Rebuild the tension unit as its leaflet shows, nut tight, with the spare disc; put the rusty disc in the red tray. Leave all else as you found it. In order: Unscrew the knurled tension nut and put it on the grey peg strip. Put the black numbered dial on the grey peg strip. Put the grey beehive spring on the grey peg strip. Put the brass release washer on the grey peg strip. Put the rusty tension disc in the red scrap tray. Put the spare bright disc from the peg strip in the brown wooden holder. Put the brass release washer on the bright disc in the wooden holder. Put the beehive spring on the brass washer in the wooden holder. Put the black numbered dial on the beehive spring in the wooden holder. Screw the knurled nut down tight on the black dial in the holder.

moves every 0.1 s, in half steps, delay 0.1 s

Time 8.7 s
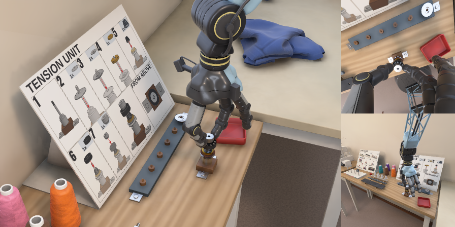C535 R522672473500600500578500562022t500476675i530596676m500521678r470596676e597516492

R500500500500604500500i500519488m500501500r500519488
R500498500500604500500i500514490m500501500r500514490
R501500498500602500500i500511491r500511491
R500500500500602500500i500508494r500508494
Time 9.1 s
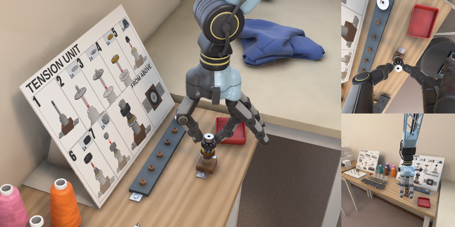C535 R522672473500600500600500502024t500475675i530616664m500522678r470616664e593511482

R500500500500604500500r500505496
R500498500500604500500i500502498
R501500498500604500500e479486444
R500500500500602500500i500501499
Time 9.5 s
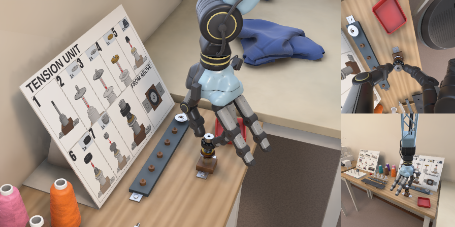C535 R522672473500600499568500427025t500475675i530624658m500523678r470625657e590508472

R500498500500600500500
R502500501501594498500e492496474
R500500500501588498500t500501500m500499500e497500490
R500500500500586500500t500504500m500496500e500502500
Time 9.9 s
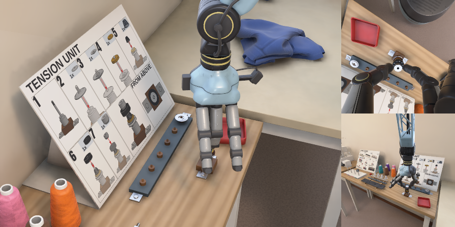C535 R522672473500600500505500400025t500475675i530625656m500523678r470625657e587506463

R500500500500586500500e500500500
R502500501500564500500t500504500m500496500
R500500500500530500500t500503499i500499501m500494498e499500502
Rt500511496i500493506m500481492r500496503
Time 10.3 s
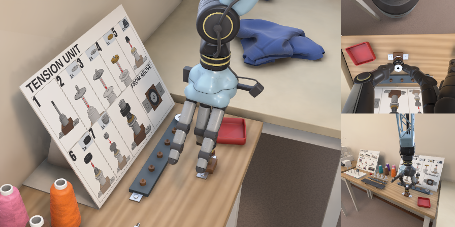C535 R522672473500600500455500411018t500478675i530625657m500520678r470625657e587506463

R500500500500500500500t500519492m500470485r500493506
Rt500520491i500492506m500468484r500493506
Rt500520491i500492506m500468484r500492506
R500498500500474500500t500516494i500492506m500475489r500492506
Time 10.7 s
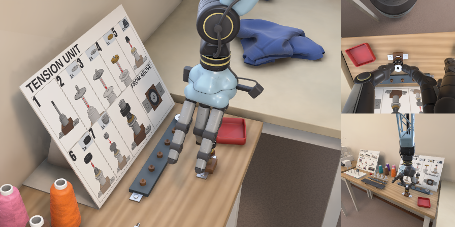C535 R522672473500600500454500411015t500480675i530617663m500518677r470618663e587506463

R500498500500434500500t500512496i500492505m500480492r500492506
R502498501500404500500t500509497i500492505m500484494r500492505
R501498503502396501500t500508497i500492505m500486495
R499500502502396501500t500506498i500492505m500488496r500497502
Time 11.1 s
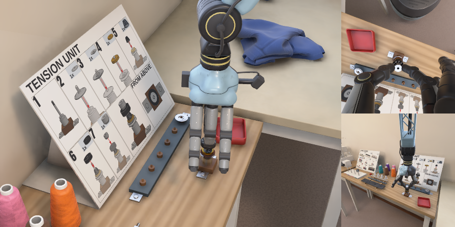C535 R522672473500600500501500400016t500480675i530607670m500518678r470607671e589507469

R500500500500396500500t500505498i500492505m500490496r500495503
R499500502500396500500i500493503m500491497
R499500502500396500500t500504499i500496502r500498501
R500500500502396501500i500497501m500492497r500499501
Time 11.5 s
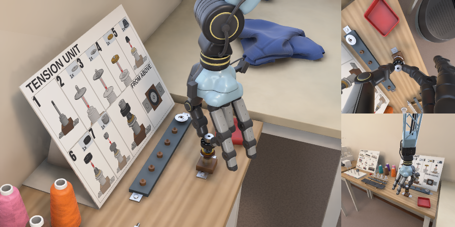C535 R522672473500600500562500421016t500479675i530599675m500519678r470603673e592510479

R502500501500396500500i500498501r500499500
R501500503500398500500i500499500r500500499e518520546
R499500502500398500500t500504499m500493498r500502499
R499500502500398500500i500502499r500498500
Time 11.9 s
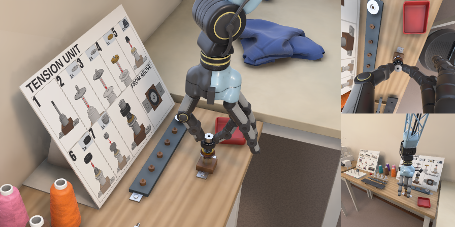C535 R522672473500600500600500493017t500479675i530595676m500519678r470601673e596514489

R499500502500398500500r500498501
R499500502500400500500i500502499r500499500
R500500500500402500500i500502499r500499500
R500500500500402500500
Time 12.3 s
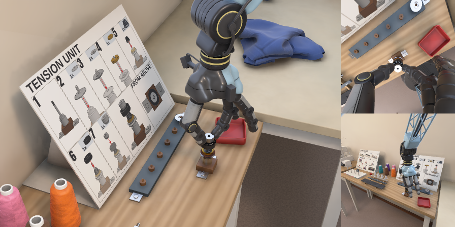C535 R522671473500600500580500561017t500479676i530597675m500519678r470601674e600520500

R502500501500404500500
R502500501500406500500
R502500501500406500500
R500500500500406500500i500501499m500495498
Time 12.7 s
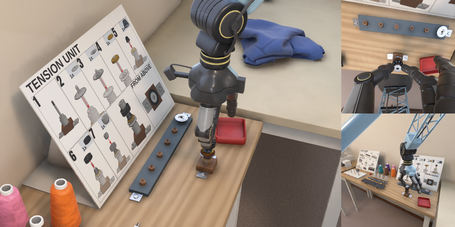C535 R522671473500600500523500597017t500478676i530598675m500518678r470599674e603528509

R502500501501406498500
R502500501501406498500
R501500503500406500500
R501500503500408500500
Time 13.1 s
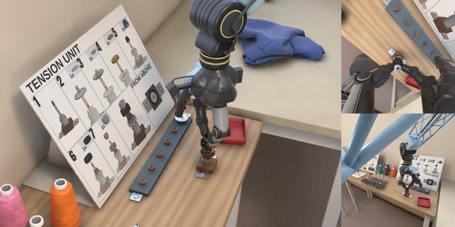C535 R522671473500600500457500590017t500478676i530599674m500518678r470599674e606535517

R501502503500448500500t500503499m500498499
R502502501500518500500t500501500m500501500
R502500501500572500500t500499500
R502500501500592500500m500501500
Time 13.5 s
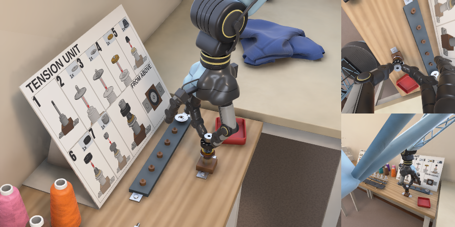C535 R522671473500600500436500577018t500477676i530599674m500518678r470599674e607540521

R498500499500596500500t500499500m500501500
R500500500500596500500t500499500m500502500e484456456
R501500498500596500500t500498499m500503500
R501500498500594500500t500497499
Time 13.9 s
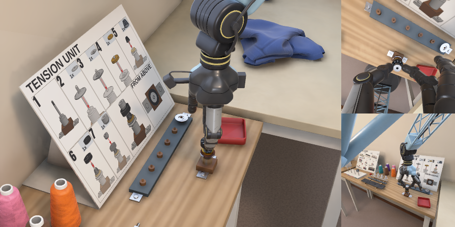C535 R522672473500600500506500600022t500475676i530599674m500520678r470599674e605531514

R500500500499594502500t500498500i500503499r500503498
R500500500499596502500t500500501i500513493m500501500r500513492
R501498498500598500500t500501500i500518489m500501500r500519488
R498498499500598500500i500517488r500517489
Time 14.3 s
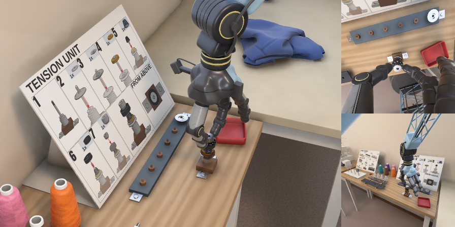C535 R522672473500600500568500573025t500473676i530607670m500522678r470607670e602524505

R498500499500598500500i500512491r500513491
R500500500500600500500i500508494
R501500498500602500500r500504497
R500498500500602500500i500502498e482470443
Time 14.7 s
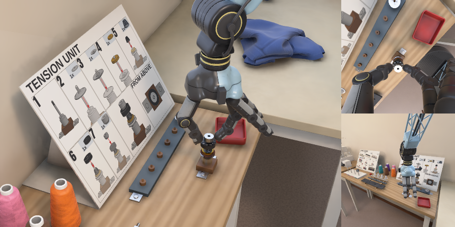C535 R522672473500600500599500511025t500474676i530624658m500523678r470624658e598518495

R500498500500604500500r500501499
R500500500500604500500
R500500500500604500500
R500500500500602500500
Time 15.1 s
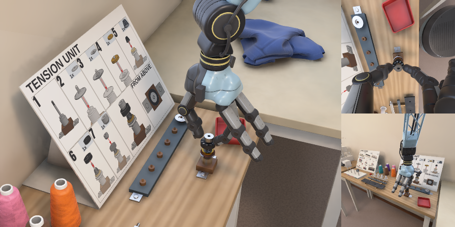C535 R522672473500600500581500441025t500474676i530624657m500523678r470623658e594512484

R500498500500602500500r500502498
R500500500500604500500
R500500500500604500500
R500500500500602500500t500503500m500498500r500502498
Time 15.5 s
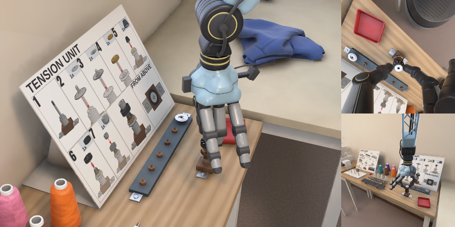C535 R522672473500600500519500402025t500474676i530625657m500523678r470623659e591509474

R500500500500602500500t500505500m500496500
R502498501500584500500r500502498
R502500501500546500500t500501500m500499500
R502500501500514500500t500502499i500498502m500497499r500501499
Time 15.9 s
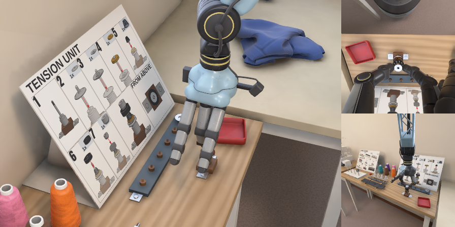C535 R522671473500600500456500410019t500478676i530625657m500521678r470622659e588507465

R500500500t500503498i500493506m500493497r500497502
Ri500493506m500494498r500494505
R500500500500480500500t500504499i500492506m500493498r500494505
R500500500500442500500i500492506r500496503
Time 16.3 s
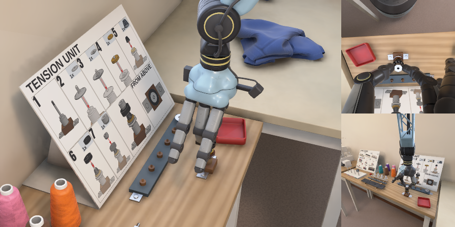C535 R522672473500600500455500411018t500479675i530619662m500519677r470615665e587507465

R500498500500410500500i500492506e513508534
R499498502500396500500i500492505r500498501
R500500500500394500500i500492505r500498501
R500500500500396500500i500493504r500497502
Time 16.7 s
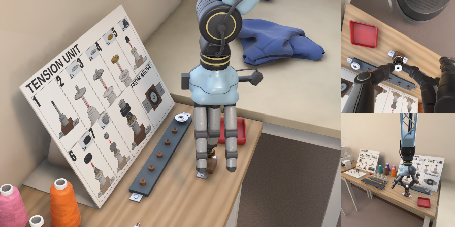C535 R522672473500600500516500401017t500479675i530608669m500519678r470611668e590508471

R500500500500396500500i500493504r500495503
R500500500500396500500
R502500501500396500500
R502500501500398500500i500498501r500496502
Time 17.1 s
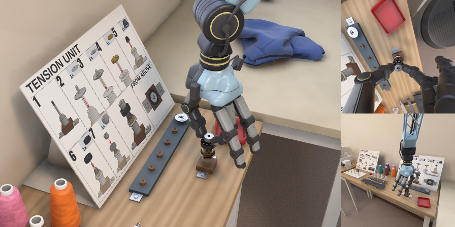C535 R522672473500600500579500438017t500479675i530601673m500519678r470607671e593511482

R501500503500398500500
R500500500500396500500r500496502
R499500502500396500500r500496502
R500500500500398500500e516524546
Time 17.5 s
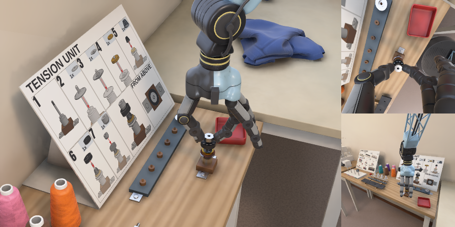C535 R522672473500600500600500508017t500479676i530600674m500519678r470603673e597516492

R502500501500402500500
R502500501500402500500
R502500501500402500500
R502500501500404500500
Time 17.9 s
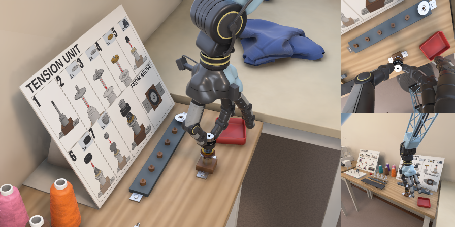C535 R522671473500600500570500571017t500478676i530600674m500518677r470600674e600522502

R502500501500406500500
R502500501500406500500
R502500501500406500500
R502500501501406498500
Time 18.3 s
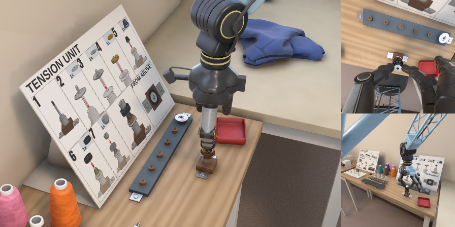C535 R522671473500600500510500600017t500478676i530600674m500518677r470600674e604529511

R501500503501406498500
R501500503500406500500t500506498
R501500503500408500500
R501500503500436500500t500503499m500497499
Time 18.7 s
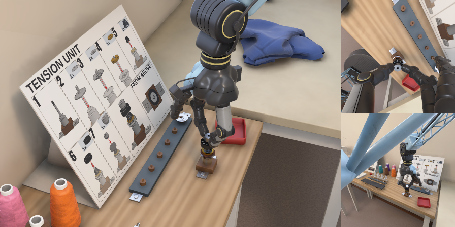C535 R522671473500600500446500584017t500478676i530600674m500518677r470600674e607537519

R499500502500502500500t500501500m500499500
R502500501500562500500t500499500m500501500
R500500500500592500500
R498500499500596500500t500499500m500501500
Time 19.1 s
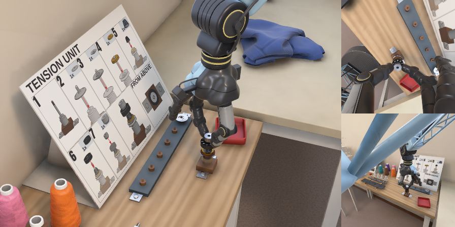C535 R522671473500600500446500584018t500477676i530600674m500518678r470600674e607538520

R500500500500596500500t500499500m500502500
R501500498500596500500t500498500
R501500498499596502500m500502500
R498500499499594502500
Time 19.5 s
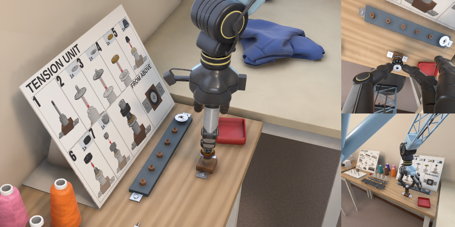C535 R522671473500600500511500599022t500475676i530600674m500520678r470600674e604530512

R500498500500594500500i500511494m500502500r500511494
R500498500500596500500i500516490r500516490e483462452
R500500500500598500500i500516489r500516489
R500500500499600502500i500514490r500513490
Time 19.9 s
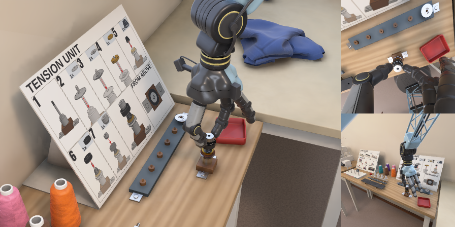C535 R522671473500600500577500563025t500474676i530612667m500522678r470612667e601523504

R498500499499600502500i500510492r500509492
R501500498500600500500r500506495
R501498498500602500500r500504497
R500500500500604500500e482474443
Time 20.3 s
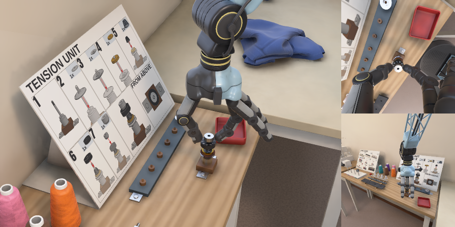C535 R522672473500600500600500497025t500474676i530623658m500523678r470623658e598517494

R500500500500604500500i500501499
R498500499500604500500
R500498500500604500500
R499498502500602500500
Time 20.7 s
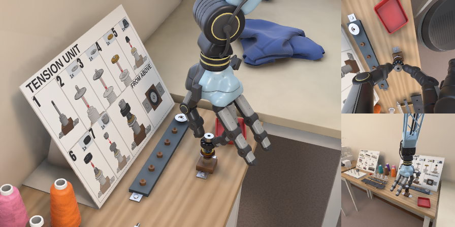C535 R522672473500600500571500429025t500474676i530624657m500523678r470625657e594512483

R502500501500602500500
R500500500500604500500
R502500501500604500500t500504499m500498500
R500500500500602500500t500506499m500496500
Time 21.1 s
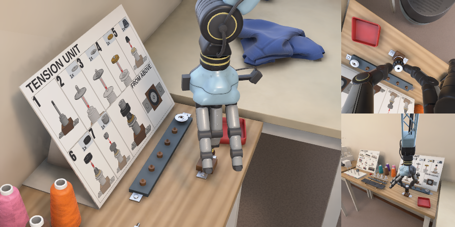C535 R522672473500600500504500400025t500474676i530625657m500523678r470625657e590508473

R500500500500590500500t500506500e484490454
R500498500500554500500t500501500m500501500
Rt500501499i500498502m500496498r500499501
Rt500503498i500493506m500494498r500494505
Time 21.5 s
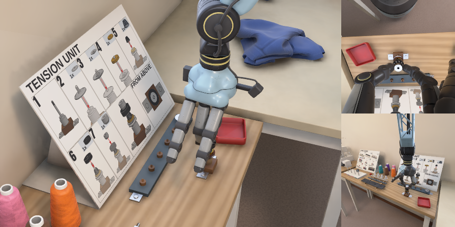C535 R522671473500600500454500411020t500478676i530625657m500521678r470625657e588507465

Ri500493506r500491507
R500500500500488500500t500503499i500492506m500493498r500492507
R500500500500452500500i500492506r500492506
R500500500500414500500i500492506r500492506
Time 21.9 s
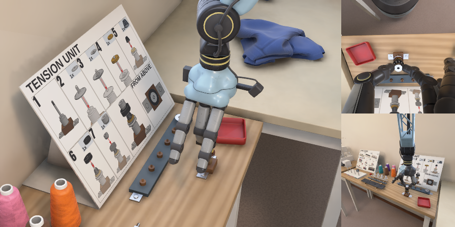C535 R522672473500600500460500408017t500479675i530616664m500520677r470616664e588507465

R502500501500396500500i500492505
R502500501500396500500i500492505r500495503
R500500500500396500500i500493504
R500500500500396500500i500493504r500497502
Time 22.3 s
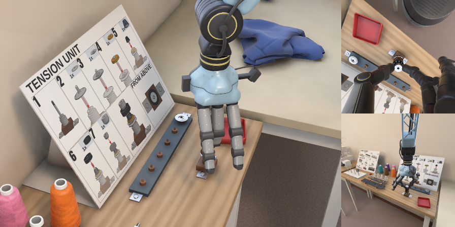C535 R522672473500600500530500405017t500479675i530606670m500519677r470608670e591509474

R499500502500396500500r500496502
R502500501500396500500e516516546
R502500501500396500500
R502500501500396500500r500497501
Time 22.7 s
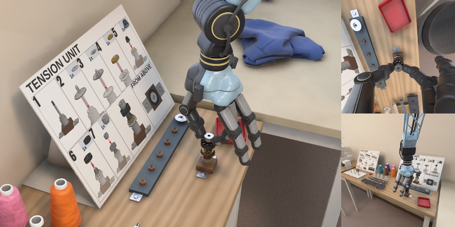C535 R522672473500600500587500451017t500479675i530601673m500519677r470603672e594512484

R499500502500396500500t500504499r500497502
R499500502500398500500
R499500502500400500500i500499500
R501500503500400500500
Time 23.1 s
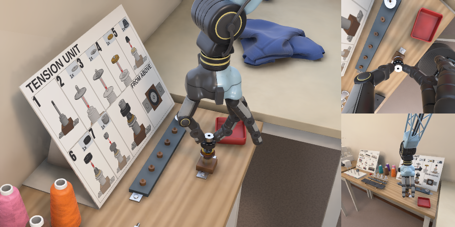C535 R522671473500600500598500522017t500479675i530601674m500519677r470601674e598517495

R502500501500400500500
R500500500500402500500
R500500500500404500500
R502500501500406500500
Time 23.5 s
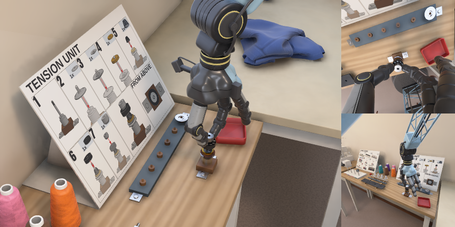C535 R522671473500600500566500575017t500478676i530600674m500519677r470600674e602524505

R502500501500406500500
R502500501500406500500
R502500501501406498500
R502500501501406498500
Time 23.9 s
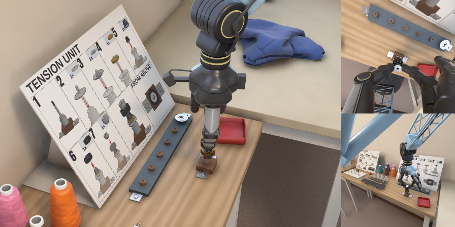C535 R522671473500600500496500600017t500478676i530600674m500518677r470600674e605531514

R501500503500406500500
R501500503500408500500
R501500503500426500500t500503499m500497499r500500499
R499500502501488498500t500501500m500499500r500500499
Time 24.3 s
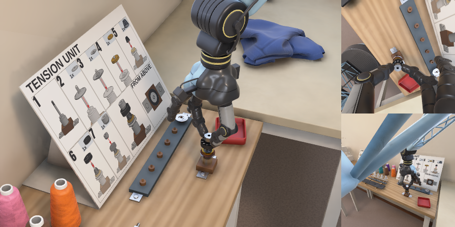C535 R522671473500600500436500577017t500478676i530600674m500518677r470600674e607539521

R502500501500552500500t500500499m500501500r500501500
R500500500500588500500t500499500r500501500
R501502498500596500500m500502500
R499500497500596500500t500499500m500502500
